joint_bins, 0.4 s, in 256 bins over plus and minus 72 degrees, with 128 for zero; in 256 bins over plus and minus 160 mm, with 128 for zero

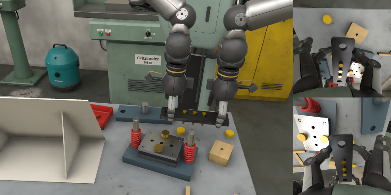R joints 122 -1 -124 95 -54 29 -5, 501 30 122, 0 -1 -100, -98 -18 1, 49, tips 0 -34 145, 23 89 140, 0 33 147, -23 82 144. L joints 117 37 -117 117 -71 14 -2, 473 178 123, 0 -1 -100, 98 18 0, 49, tips 0 35 145, 23 -79 144, 0 -32 146, -23 -79 145. Torso joints 696. Base. Camera 1183 179 610, -80 -28 -53, -34 94 2

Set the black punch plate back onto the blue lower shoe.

133 135 122 114 123 140 119 71 128 128 128 128 128 128 128 128 128 128 128 128 129 105 130 92 124 144 103 71 128 128 128 128 129 128 128 128 128 128 128 128 128 128 128 128
